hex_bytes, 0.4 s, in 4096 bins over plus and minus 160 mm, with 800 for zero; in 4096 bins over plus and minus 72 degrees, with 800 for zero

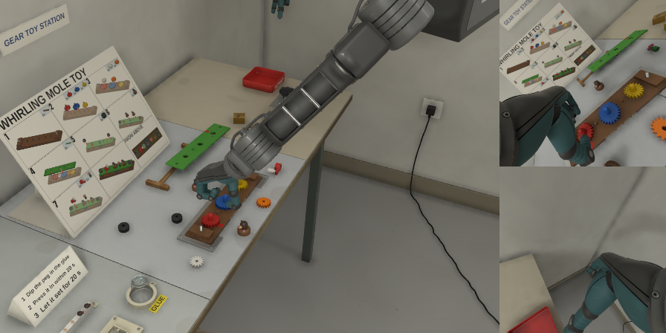R 95 662 1745, -20 95 -25, -13 23 96, 72, tips 15 -12 123, 16 105 124, 6 44 75, -10 40 66. L -63 808 952, -3 100 -6, 85 -1 -53, 27, tips 16 -17 107, 16 -76 108, 6 -43 74, -10 -41 66. Base. Camera 862, 1 59 80, 100 -1 0

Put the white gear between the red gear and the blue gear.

8008008008008008004038008008008008008008008008008008008003CE8D68837D57C2656B6B800800800800800800800800800800800800800800800
